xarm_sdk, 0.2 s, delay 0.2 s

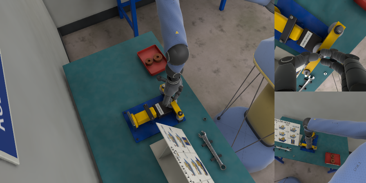R 622 -153 119, 0 0 -100, -83 -56 0, 3, tips 0 -15 159, 15 9 160, -15 11 161. Base. Camera 909 352 1182, -11 -50 -86, -93 35 -8
arm.set_servo_cartesian([622.4, -153.4, 119.4, -179.9, 0.3, -55.8])
arm.set_gripper_position(16)
arm.move_thumb(0.0, -15.2, 158.6)
arm.move_index(15.2, 9.4, 159.9)
arm.move_middle(-15.2, 11.1, 160.9)
base.move(0.0, 0.0, 0.0)

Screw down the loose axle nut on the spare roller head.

arm.set_servo_cartesian([623.1, -155.2, 118.0, -180.1, -0.1, -99.4])
arm.set_gripper_position(0)
arm.move_thumb(0.0, -8.3, 154.4)
arm.move_index(15.2, 3.3, 156.8)
arm.move_middle(-15.2, 3.1, 155.8)
